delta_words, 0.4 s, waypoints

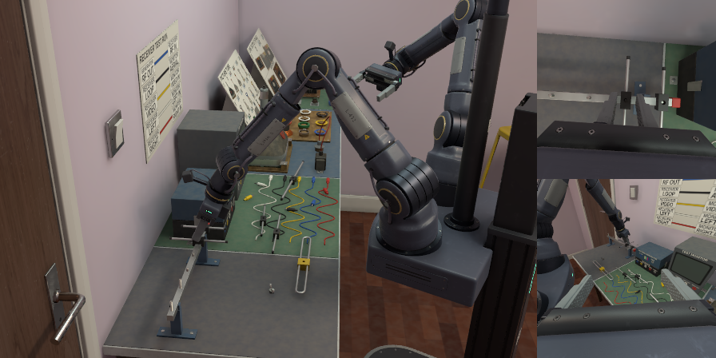R 302 601 1817, -70 28 -66, -70 -7 71, 110. L -178 838 1365, -41 91 5, 13 0 99, 30. Base. Camera 958, 0 45 89, 100 -1 0

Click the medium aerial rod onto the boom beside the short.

R right 1 L right 25 up 36 away 17 tipaway 1 cw 14 tipleft 3 B500500500
